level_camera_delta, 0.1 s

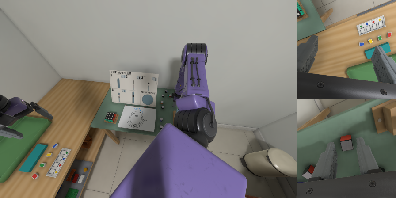R 240 740 522, 0 100 0, -33 0 -95, 36. L -456 378 160, 0 100 0, -64 0 -77, 94. Base. Head -50 52. Camera 1530, 0 79 61, 100 0 0

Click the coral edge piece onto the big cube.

R499507500500500500500 L500500500 B500500500 E501500
